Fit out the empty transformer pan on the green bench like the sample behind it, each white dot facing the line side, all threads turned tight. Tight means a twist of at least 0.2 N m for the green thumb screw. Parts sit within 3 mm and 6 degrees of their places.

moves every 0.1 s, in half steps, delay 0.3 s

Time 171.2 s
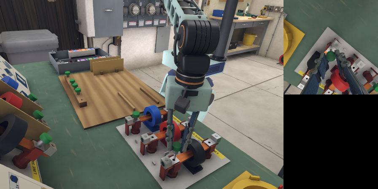C529 R529590349499600500400499509025e528504435

hold
R500504500
R501508502
R501512502
R500512500
R500508500
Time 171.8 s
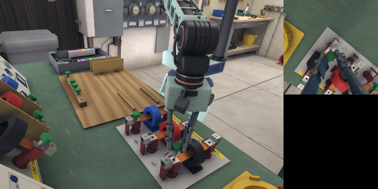C529 R529590349499600500400499509025e528504435

R500504500
R500502500
hold
hold
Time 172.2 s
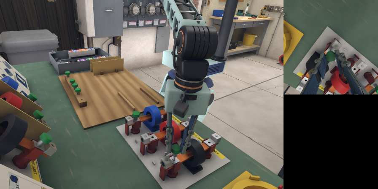C529 R529592349499600500400499509025e528505435

hold
R500506500
R500514500
R500518500
R500514500502504499500
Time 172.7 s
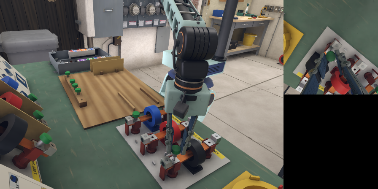C529 R529593349499600500400499509025e528505435

R500508500502534499500
R500502500500570500500
R500500500498598501500
R500500500500610500500
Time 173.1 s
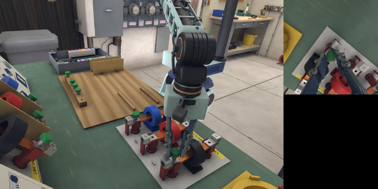C529 R529596349499600501400499510025e528506434

R500500500500616500500
R500500500500614500500
R500500500500616500500
R500500500501616502500
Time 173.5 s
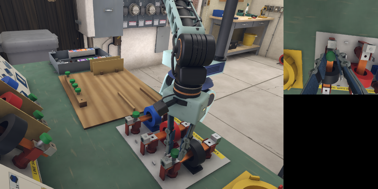C529 R529596349500600500427499569025e530504434

R500500500501616502500
R500500500500616500500
R498500501500616500500
R500500500501616502500
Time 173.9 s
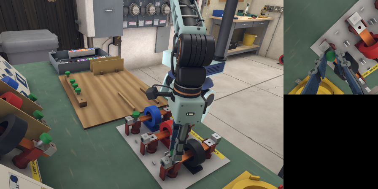C529 R529596349499600500504500600025e535502433

R500500500501616502500
R500500500500618500500
R498500501500616500500
R500500500500616500500
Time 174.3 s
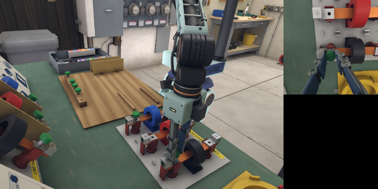C529 R529596349499600500579500562025e539501432

R500500500500616500500
R500500500500616500500
R500500500500616500500
R500500500500614500500
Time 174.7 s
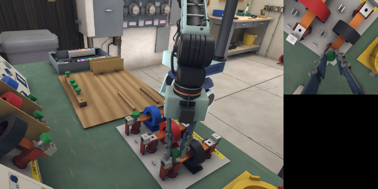C529 R529596349499600501598501479025e543500432

R500500500500616500500
R500500500500618500500
R500500500500616500500
R500500500501612502500
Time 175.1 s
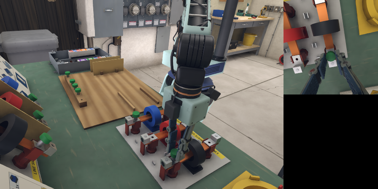C529 R529596349499600501548501412025e548500431

R500500500501588502500
R500500500501558502500
R500500500500530500500
hold
